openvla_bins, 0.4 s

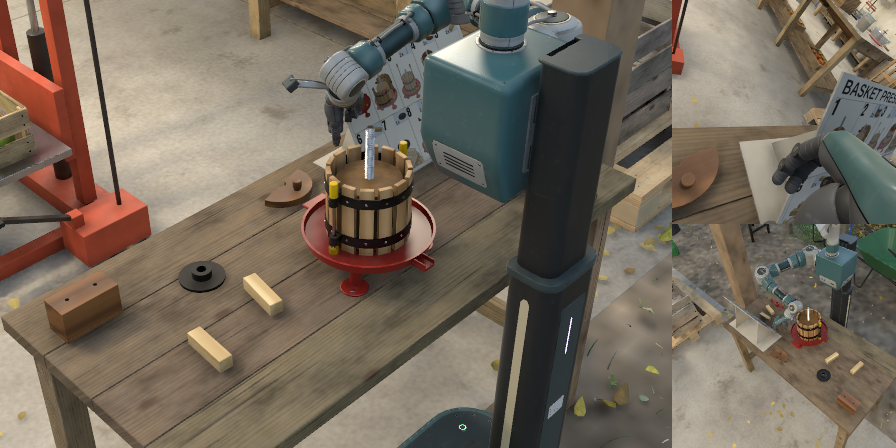R 0 -188 2083, 1 79 62, -1 -62 79, 33, tips 15 23 124, 24 71 125, 6 71 125, -10 40 66, -21 39 59. Base. Camera 1258, 0 -80 -59

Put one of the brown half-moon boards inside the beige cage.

75 159 162 125 147 144 88 128 128 128 128 128 128 128 128 128 128 128 128 128 128 128 128 128 128
